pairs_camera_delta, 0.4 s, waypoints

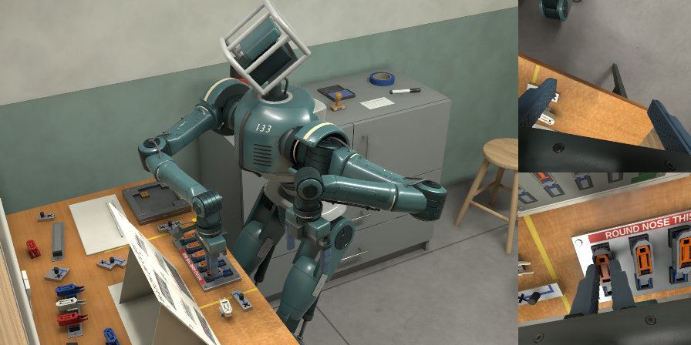R -128 260 1736, 2 86 50, -44 -44 78, 14. L 117 205 1562, 2 86 50, 62 38 -68, 110. Base. Camera 1942, -2 -86 -50

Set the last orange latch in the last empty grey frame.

R: position x=+0 y=+2 z=+1 grip=-2
